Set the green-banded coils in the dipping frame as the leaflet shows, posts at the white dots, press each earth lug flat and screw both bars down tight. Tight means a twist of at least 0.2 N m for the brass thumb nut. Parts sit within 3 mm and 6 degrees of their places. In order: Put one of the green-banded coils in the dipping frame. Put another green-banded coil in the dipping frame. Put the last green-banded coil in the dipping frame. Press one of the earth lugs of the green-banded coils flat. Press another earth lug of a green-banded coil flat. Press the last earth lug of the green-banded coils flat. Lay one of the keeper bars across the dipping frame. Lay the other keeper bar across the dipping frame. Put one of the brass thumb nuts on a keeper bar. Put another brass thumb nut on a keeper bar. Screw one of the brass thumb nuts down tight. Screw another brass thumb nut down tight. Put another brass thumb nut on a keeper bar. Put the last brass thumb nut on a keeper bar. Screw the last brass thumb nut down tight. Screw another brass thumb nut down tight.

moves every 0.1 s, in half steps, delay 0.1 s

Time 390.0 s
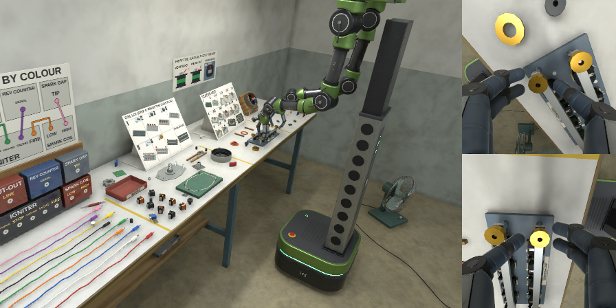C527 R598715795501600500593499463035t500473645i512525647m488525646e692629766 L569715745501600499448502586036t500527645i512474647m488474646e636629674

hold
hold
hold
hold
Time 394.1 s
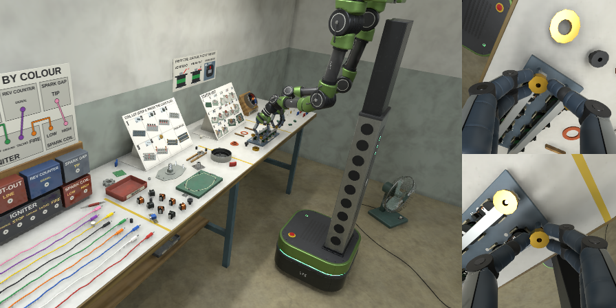C527 R598715794503600500593497537017t500481645i512514646m488516645e686628769 L569715744502600499401503514017t500518645i512484646m488484646e633629679

R500498500502602506500 L500498504504602505500
R500496500502576506500 L500496504504576505500
L499496503504546505500
R500498500500522504500 L499496503503522503500
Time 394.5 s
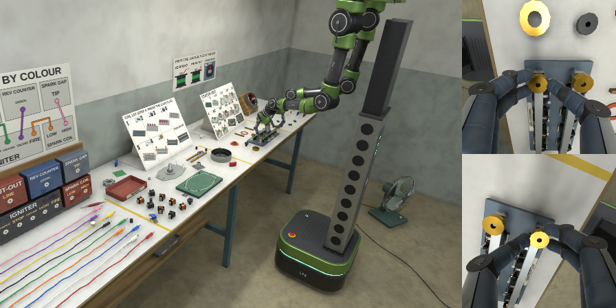C527 R598715795501600500599499486017t500481645i512514646m488516645e692629766 L569715745501600499421501561017t500518645i512484646m488484646e636629674

Rt500507498i500496499m500497500
Rt500506498i500497499m500498500 Lt500494498i500505499m500503499
Li500506498m500504498
Rt500505498 L501498502t500494498
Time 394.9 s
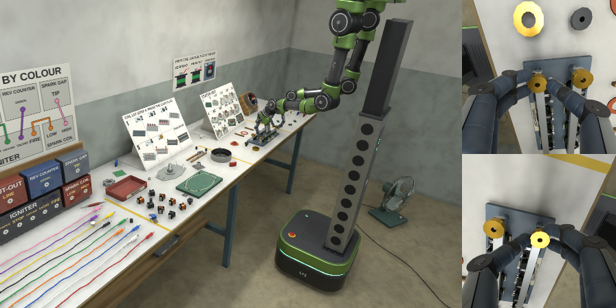C527 R598715795500600500598500480017t500482645i512516647m488517646e692629766 L569715745500600500425500566017t500517645i512483646m488483646e637629673

Rt500502499i500498499m500499499 Lt500497499i500503499m500502499
R502498499500498500500t500499500i500499500m500501500 Lt500501500i500501500m500500501
R502496499502480499500t500498500i500501500m500502500 L503496501500480500500t500502500i500499500m500499500
R503496497499450498500t500497500i500503500m500503500 L502496499500450500500t500503500i500497500m500498500
R501496497500422500500t500496500i500504500m500504500 L502496499500422500500t500504500i500496500m500496500
R501498497500398500500t500494500i500509500m500506500 L501498497500398500500t500506500i500493500m500493500
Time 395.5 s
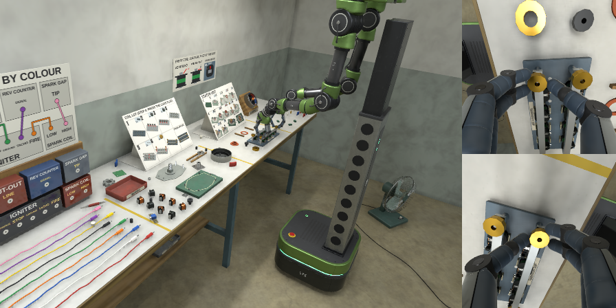C527 R598715794501600500599499488022t500479645i512517647m488519646e692629766 L569715745500600500420500559021t500520645i512481647m488482646e636629674

R499498498499376503500 L499498498501376502500t500506500
R499496498499358503500 L497498499499358503500
R497496499497346503500m500502501 L497496499499346503500
R499496498496340501500 L497496499499340503500m500499500
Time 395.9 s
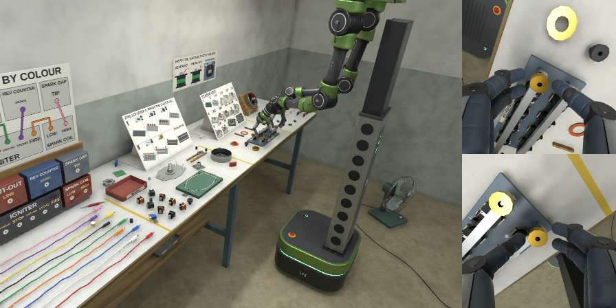C527 R599715794502600501589498546034t500473645i512525647m488524646e687628769 L569715744502600500400502504034t500526645i512475647m488475646e634629678

R499496498496338501500 L499498498499336503500
R501496497497336499500 L501498497498336501500
R504496499497336499500 L503498497497336499500
R506496498499336496500 L505496496497336499500
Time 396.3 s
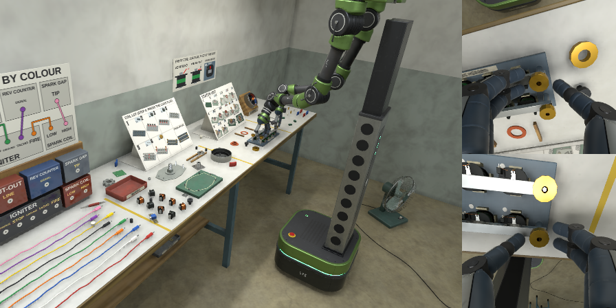C527 R598715794500600501523499597035t500473645i512526647m488526647e674626776 L569715745500600502432501427035t500527645i512474647m488474646e626626690

R506496498499338496500 L505496496497336497500
R506496498499338496500 L505496496497338497500
R506496498499338496500 L506496498499338496500
R504498500500336496500 L506496498500338496500
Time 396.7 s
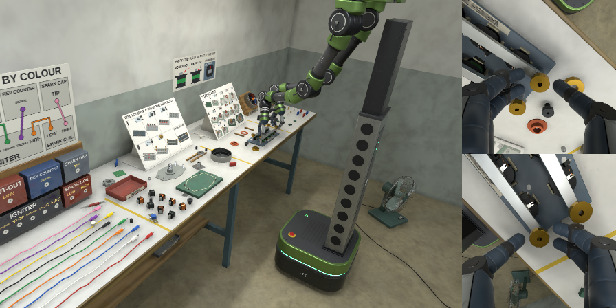C527 R599715794499600500440499580035t500473645i512526647m488526647e661620779 L569715745498600501513501401036t500527645i512474647m488474646e616622700

R504498500501336497500 L506496498500336496500
R505496502503336497500 L504498499500336496500
R505496502503336497500 L504498500501336497500
R503496503504336499500 L504498500501336497500
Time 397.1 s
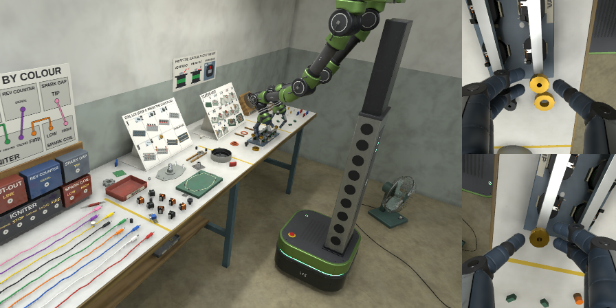C527 R599715794499600499400499506035t500473645i512526647m488526647e656619776 L569715744498600500584501445036t500527645i512474647m488474646e611620699

R503498501502336499500 L504496500503336497500
R503498501502336499500 L503496503504336499500
R501498502502336499500 L503498503504336499500
R501498502503336501500 L503498503504336499500
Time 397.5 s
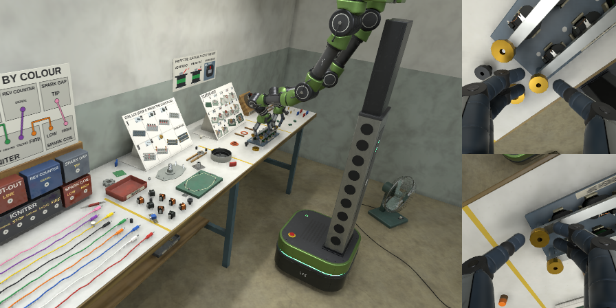C527 R599715794500600498440499420035t500473645i512526647m488526647e668624769 L569715745499600499592502539036t500527645i512474647m488474646e617625688

R501498502503336503500 L501498502504336500500
R501498502503338503500 L501496502504336500500
R500496500501342504500 L501496502503342503500
R498496501501350504500 L501496502503350503500
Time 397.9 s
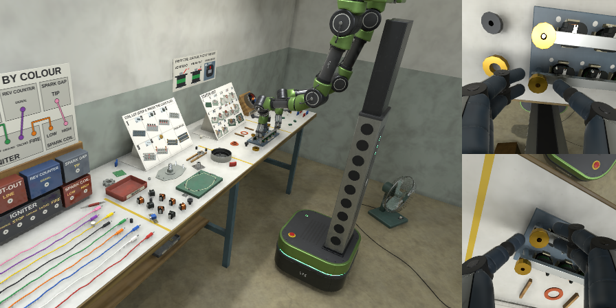C527 R599715794502600498511498401035t500473645i512526647m488526647e680627767 L569715745500600498540502592036t500527645i512474647m488474646e626628680

R498498501501366504500 L501498502503366503500
R498500501502380506500 L499500503504380505500
R496500501500396506500 L497500503504396505500
R497498503500426506500 L499500503506426504500
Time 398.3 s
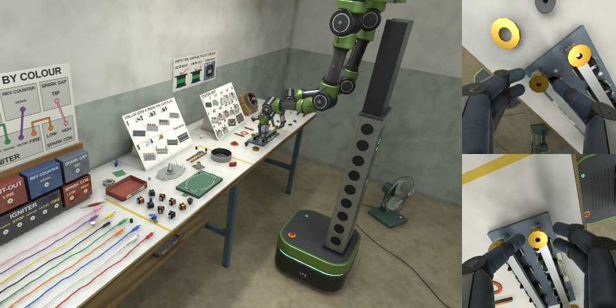C527 R599715794503600499576497436035t500473645i512526647m488526647e690629766 L569715744501600498466503594036t500527645i512474647m488474646e635629675

L500498504
L501498502503482501500
hold
L502498499
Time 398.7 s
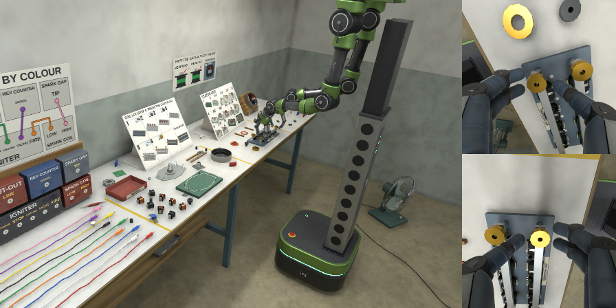C527 R598715795501600500593499463035t500473645i512526647m488526647e692629766 L569715745500600500438500578036t500527645i512474647m488474646e636629673

hold
hold
Rt500503501i500495500m500495500 Lt500497500i500505500m500504500
R502500499500502500500t500504501m500494500 L502498499500502500500t500496500i500506500m500505500
Rt500505500i500495500m500494500 Lt500496500
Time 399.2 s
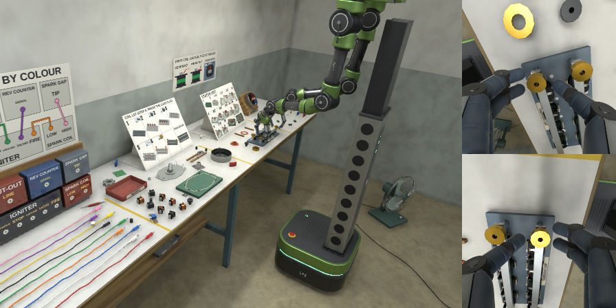C527 R598715795500600500593500463032t500474646i512524647m488523647e692629766 L569715745500600500437500578032t500525645i512476647m488476646e636629673

Rt500506500i500495500m500494500 Lt500496500i500506499m500505500
R502498499500502500500t500506500i500495500m500494500 L502498499501502502500t500496500i500506499m500505500
R502498499500506500500t500505500i500495500m500494500 L502498499501506502500t500496500i500501500m500505500
R502498499500526500500t500501500i500495500m500499500 L502498499500526500500t500496500m500505500
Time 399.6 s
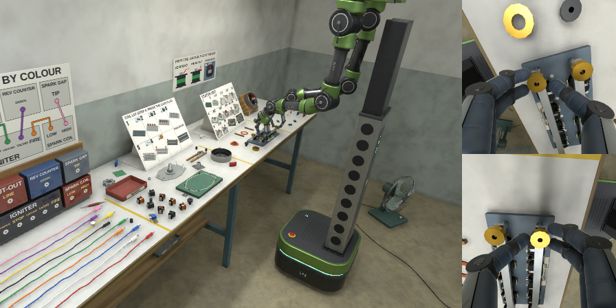C527 R598715795501600500593499462021t500480646i512519647m488518647e692629766 L569715745500600500438500578023t500521645i512481647m488481647e636629673

R502500499500552500500i500494500m500500499 L500500500500552500500t500496501m500501500
R502500499502582499500t500505498i500498499m500495498 L500500500500582500500t500499500i500502499m500501499
R502500499502602499500t500509497i500497498m500492497 L502500499500604500500t500497499i500504499m500504499
R500498500503622501500t500511496i500497498m500492498 L502500499502622499500t500494497i500507498m500506498
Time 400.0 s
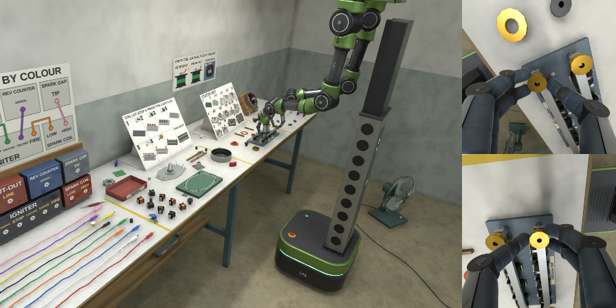C527 R599715795501600499579498438018t500481646i512515647m488517647e690629766 L569715745500600499462501593019t500518646i512481647m488483647e635629674

R500498500503638501500t500511496i500496498 L503498501502638499500t500492497i500507498m500507498
R503498501504652500500m500493498 L501498502504652499500t500492497m500507498
R503498501504658499500 L501498502504660499500
R503496501504662499500 L501498502504662499500
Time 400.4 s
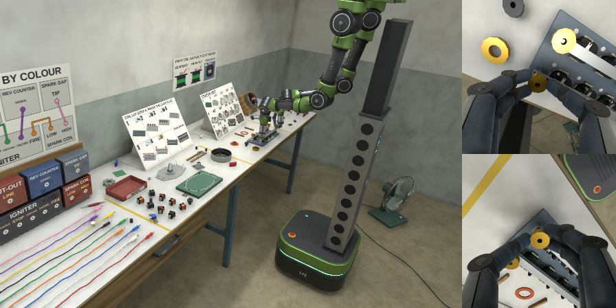C527 R599716795500600498528498404016t500482645i512515646m488516647e683628767 L569715745499600498523502597017t500517645i512483646m488484646e629628678

R502496499503664497500m500492498 L500498500501662497500
R502496499503664497500 L500496500499664498500
R502496499501664497500 L500496500499664498500
R502498499501662497500 L500496500499664496500
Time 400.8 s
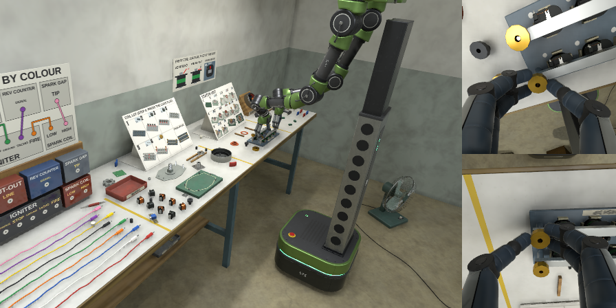C527 R599716794499600500445499416016t500482645i512515646m488516647e668624769 L569715744498600500589501546017t500518645i512483646m488484646e617625688

R502498499499662498500 L500498500497664497500
R502496499499662496500 L503498501497662499500
R502496499497664497500 L503496501497664499500
R502496499497664499500 L503496501497664499500
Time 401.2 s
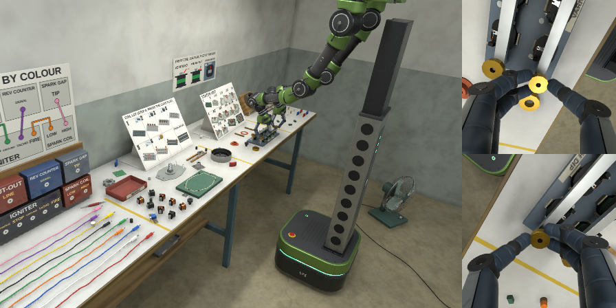C527 R599716794499600501401499487016t500482645i512515646m488516647e656619774 L569715744499600501592501461017t500518645i512484646m488485646e610621698

R502498499497664499500 L500496500496664500500
R502498499497664499500 L502498499496664501500
R502498499498664501500 L500498500497664503500
R502498499498664501500 L501498502497664503500
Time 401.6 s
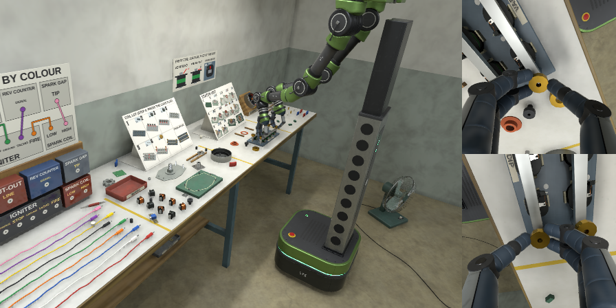C527 R598716794500600502434499575016t500482645i512515646m488516647e660620779 L569715744501600502520501402017t500519645i512484646m488485646e616622700

R502498499498664501500 L501498502497664503500
R502498499497664503500 L500498500499664503500
R502498499497664503500 L500498500499664503500
R502498499497664503500 L500498500500664504500
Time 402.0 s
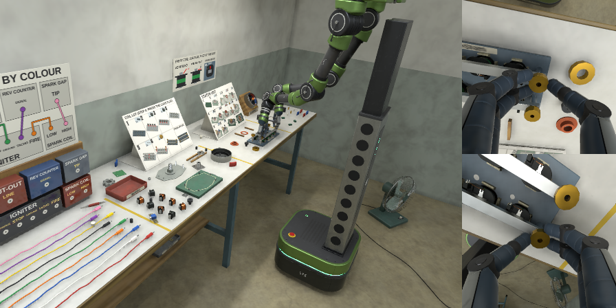C527 R598716794502600502504498600016t500482645i512515646m488516647e670624777 L569715744501600501447502415017t500519645i512484646m488486646e623625694

R502498499499664503500 L501498502500664504500
R502498499500658504500t500509497m500492497 L501498502501658504500
R502498499501646504500 L501498502501644504500t500491497i500504499m500504499
R502498499502632506500 L501498502504632505500
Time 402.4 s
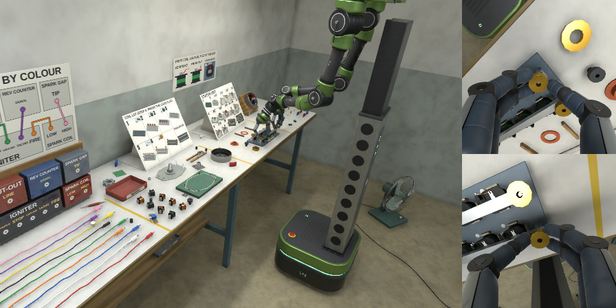C527 R598716794503600501579497562016t500482645i512515646m488516647e684628771 L569715745502600499401502486017t500518645i512484646m488486646e631628681

R502498499502616506500 L500498500504616505500
R502498499502600506500 L500498500504602505500
R500496500500576506500 L498496501504576505500
hold
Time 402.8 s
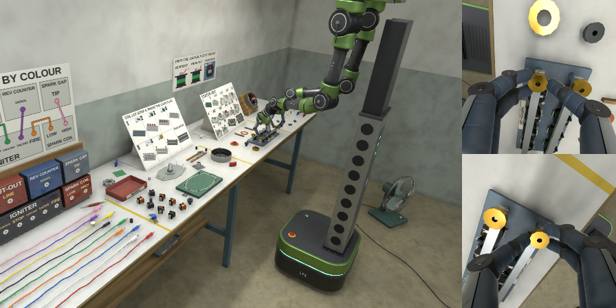C527 R598716795502600500600498500016t500482645i512515646m488516647e691629767 L569715745501600499413502550017t500518645i512483646m488485646e636629674

Lt500495498i500504499m500504499
Rt500508498i500497499 L500498500501508502500
R499498498t500507498i500498499m500494497 Lt500494498i500505499m500506498
Lt500493498i500506498
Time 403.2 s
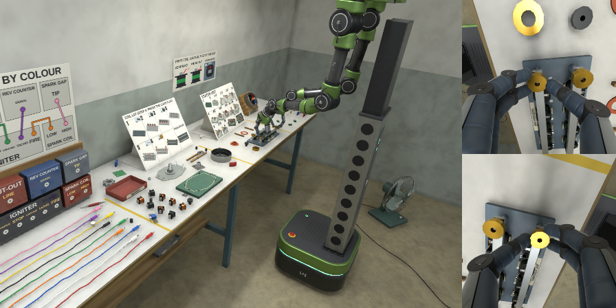C527 R598716795500600500598500480016t500482645i512515646m488516647e692629766 L569715745500600500424500566017t500517645i512482647m488484647e637629673

Rm500493497 L500498500i500507498m500507497
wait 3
R501498497
hold
hold
R501496497t500504499i500497500m500495499 Lt500495498i500505498m500505498
R501496497499494498500t500501500i500499500m500498500 L500498500500494500500t500499500i500501500m500501500
R501496497499468498500t500499500i500501500m500501500 L500498500500468500500t500501500i500499500m500499500
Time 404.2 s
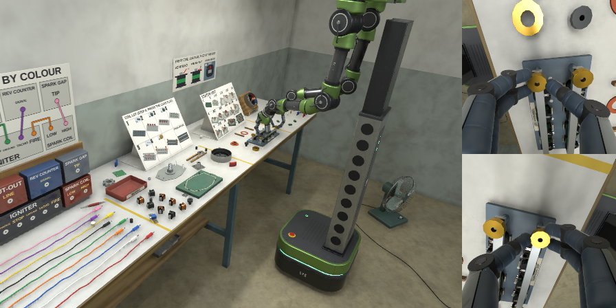C527 R598716795500600500598500480017t500482645i512516646m488517647e692629766 L569715745500600500425500566017t500517645i512482647m488484646e637629673

R501496497499440498500t500498500i500502500m500502500 L501496497499438498500t500502500i500498500m500498500
R500496496500414500500t500497499i500503499m500504499 L501496497500412500500t500504500i500497500m500497500
R501496497500390500500t500496500i500504500m500505500 L501498497500388500500t500505500i500496500m500495500
R501498497499368503500t500493500i500507500m500507500 L499498498499368503500t500508500i500494500m500493500
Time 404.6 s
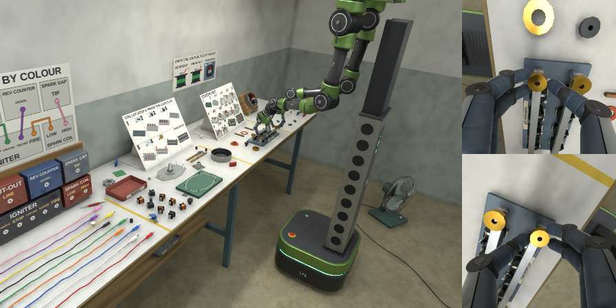C527 R598715794502600500600498504022t500479646i512518646m488519647e691629767 L569715745501600500411501546022t500520645i512480647m488481647e636629674

R499498498499352503500t500495500 L497498499499352503500t500506500i500496500
R499498498497342503500 L497496499499344503500t500503500
R499496498496338501500i500502500 L497496499499338503500
R501496497496338500500 L499496498499338503500
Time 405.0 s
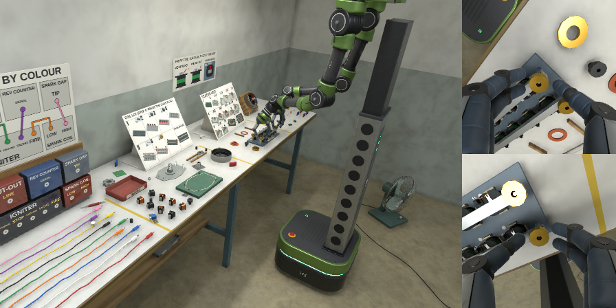C527 R599715794501600502571498570034t500473646i512525646m488525647e683628771 L569715744501600501403501475035t500527645i512475647m488475647e631628682

R503496497497338499500 L503498497498336501500
R503496497497338499500 L505498496497336499500
R504496499497336497500 L505496496497336497500
R504496499499336496500 L505496496497336497500
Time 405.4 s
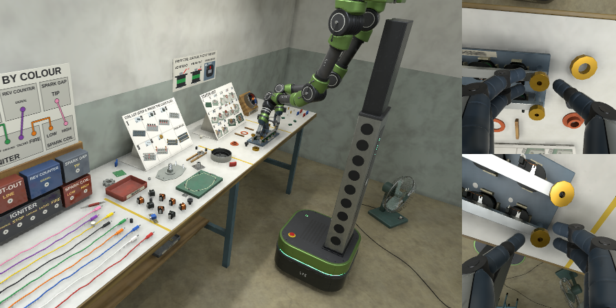C527 R598715794499600501493499600035t500473645i512526646m488526647e669624777 L569715745499600502457501410035t500527645i512475647m488474647e622625694

R506496500499336496500 L505496496499336496500
R506496500500336496500 L506496498499338496500
R506496500500336496500 L506496498500338496500
R504496500503336497500 L506496500500336496500
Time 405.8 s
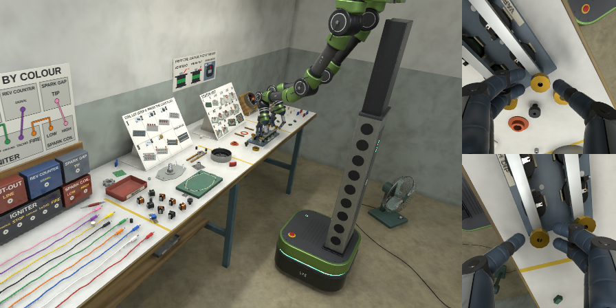C527 R598715794499600500419499558035t500473645i512526646m488526647e657619779 L569715745498600501542501409035t500527645i512475647m488474647e613621701

R504498500501336497500 L504498500501336497500
R504498500502336499500 L504498500501336497500
R503498503502336499500 L504498500503336497500
R503496503504336499500 L504498500503336497500
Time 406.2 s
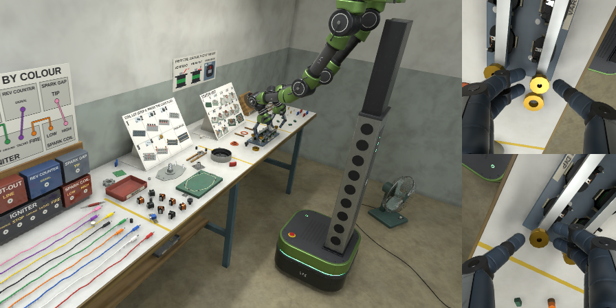C527 R599715794499600499403499475035t500473645i512526646m488526647e657620773 L569715745498600499596502473035t500527645i512475647m488474647e611621697

R501496504504336499500 L504498500504336499500
R501498502504336500500 L503496503504336499500
R501498502503336501500 L503496503504336500500
R501498502503336501500 L501496502504336500500
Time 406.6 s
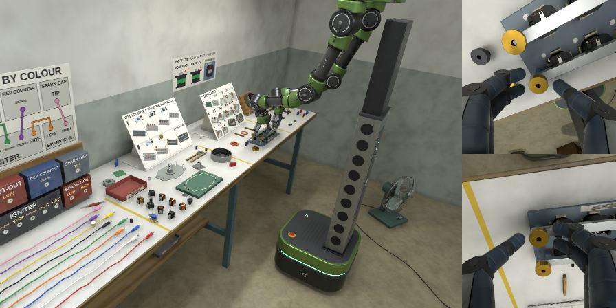C527 R598715794501600498457499410035t500473645i512526646m488526647e669625768 L569715745499600498583502556035t500527645i512475647m488474647e618626687

R500496500501340504500 L501498502504340500500
R500496500501344504500 L501498502503344501500
R498498501501358504500 L501498502503356503500
R498498501502372506500 L499498503503372503500
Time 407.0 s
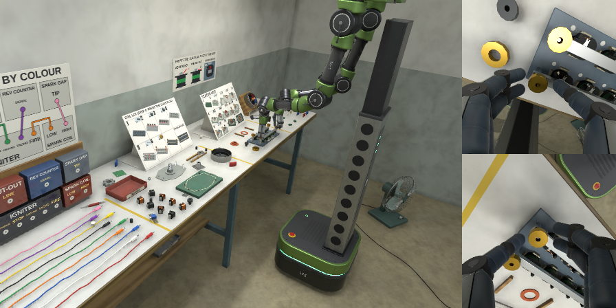C527 R599715794503600498549497413035t500473645i512526646m488526647e687629766 L569715744501600498501502600035t500527645i512475647m488474647e632629676

R496500501500386506500 L499498503504386505500
R496500501500408506500 L499498503504408505500
R497498503502440506500 L500498504504440505500
L500498504503468503500
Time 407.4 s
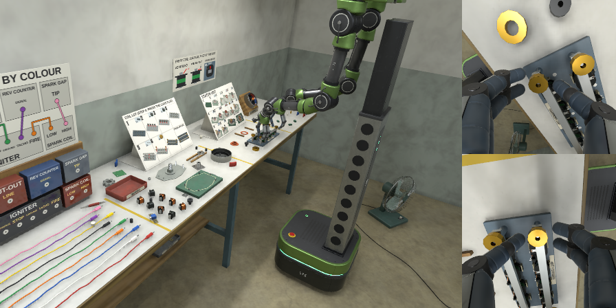C527 R598716794502600499589498455035t500473645i512526646m488526647e692629766 L569715745501600499445501583035t500527645i512475647m488474647e636629674

R501498502501488502500
hold
hold
hold
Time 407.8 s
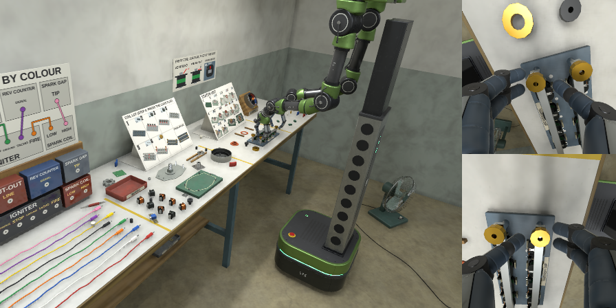C527 R598715794501600500593500463035t500473645i512526646m488526647e692629766 L569715745500600500437500578035t500527645i512475647m488474647e636629673

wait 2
Rt500503500i500497500m500496500 Lt500497501i500504500m500504500
R502498499500502500500t500505500i500495500m500494500 L501500497500502500500t500496501i500506500m500506500
Rt500505500 Lt500495500
Rt500505500i500495500m500494500 Lt500494500i500506500m500506500
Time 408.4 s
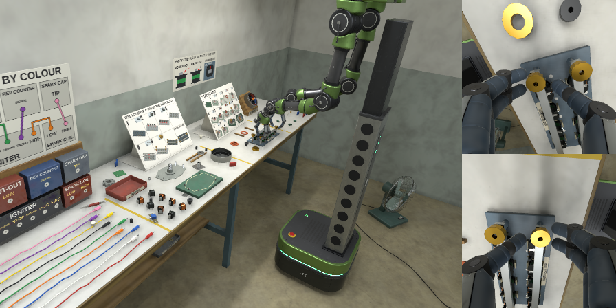C527 R598715794501600500593499463030t500476645i512523646m488523647e692629766 L569715745500600500437500578030t500525646i512477647m488477647e636629673

R501500497500502500500t500505500i500495500m500494500 L502498499500502500500t500494500i500506500m500506500
R501500497500506500500t500505500i500495500m500494500 L502498499500506500500t500494500i500501500m500506500
R502500499500526500500t500505500i500495500m500499499 L503498501500526500500t500494499i500500499m500500499
R502500499500552500500t500501500i500499500m500498499 L502498499500552500500t500498499i500504499m500503499
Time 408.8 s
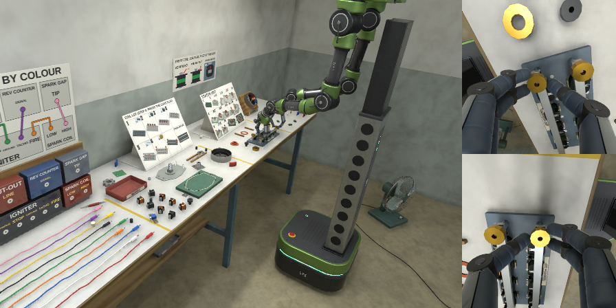C527 R598715794501600500592499461019t500481646i512518647m488517647e692629766 L569715745500600500439500579019t500518646i512481647m488482648e636629673

R502500499500580500500t500504498i500498499m500495498 L502500499500582500500t500495498i500508498m500506498
R502500499502602499500t500507497i500495498m500492498 L502500499500604500500t500492496i500510497m500509497
R503498501503622501500t500510496i500495498m500492498 L503498501502622499500t500490496
R503498501503640501500m500494498 L503498501503638501500
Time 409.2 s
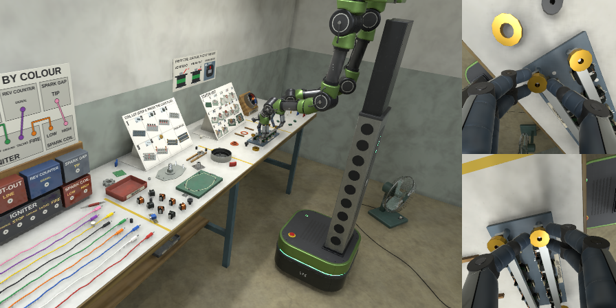C527 R598716794501600499574498433018t500481646i512516646m488516647e690629766 L569715745500600499469501595018t500518646i512483647m488484647e635629675

R504498500503652501500t500509497 L503498501504650499500t500491497m500506498
R504498500504658499500 L503498501504658499500
R504498500504662499500 L503496501501662497500
R504498499503662497500 L502496499501664497500
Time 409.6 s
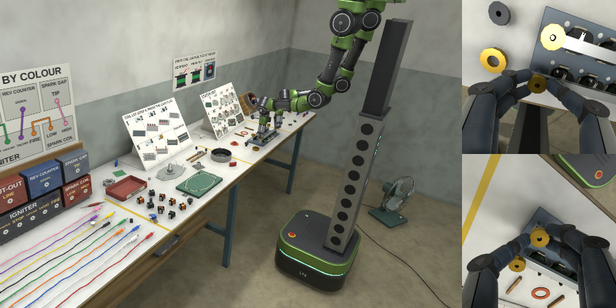C527 R598716795500600499507499400017t500482645i512516646m488515647e679627767 L569716745499600499543501590017t500517645i512483647m488484646e626628681

R506498498501662497500 L502496499501664497500
R506498498501662497500 L500496500499664498500
R505498496499664498500 L500496500499664498500
R505498496499664496500 L500496500497664499500
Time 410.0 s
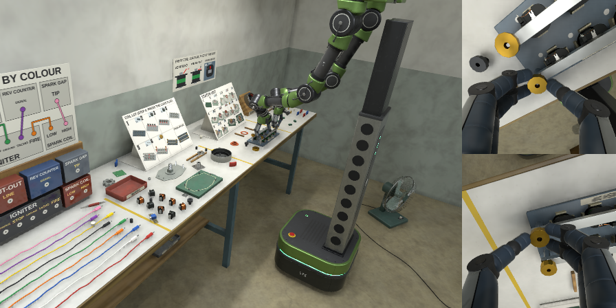C527 R599716795499600500421499438017t500482645i512516646m488515646e661621771 L570716744499600501599501515017t500517645i512483646m488484646e613623693

R503498497499662496500 L500496500497662499500
R502498495499662496500 L500496500497662499500
R502498495499662498500 L500496500496664501500i500505499
R502498495498662501500 L498496501496664501500
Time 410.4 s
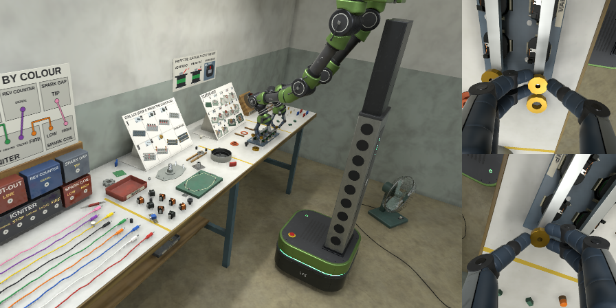C527 R599716794500600501402500521017t500482645i512516646m488516646e655618777 L569716744500600502575501434017t500518645i512484646m488484646e611620700

R500498496498662501500 L498498501497664503500
R500498496498662501500 L498498501499664503500
R499498496498662501500 L498498501499664503500
R499498496498664501500 L498498501499664503500
